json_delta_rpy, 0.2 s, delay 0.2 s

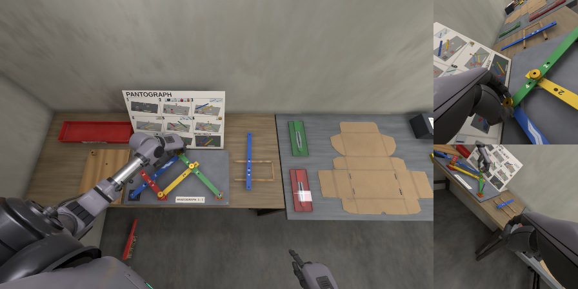R 251 -270 166, 0 0 -100, 70 71 0, 0, tips 33 78 95, 26 110 121, 5 40 64, -11 37 59, -27 36 54. L 368 363 48, -2 0 -100, -90 43 2, 17, tips 15 -31 124, 22 -63 125, 5 -61 125, -12 -43 55, -28 -41 50. Base. Head 35 68. Camera 207 33 939, 31 22 -93, 57 -82 0

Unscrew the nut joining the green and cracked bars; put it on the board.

{"left": {"position": {"x": 0.2, "y": -0.8, "z": -0.6}, "rotation": {"roll": -0.3, "pitch": 0.1, "yaw": 21.0}, "grip": 0.02}}
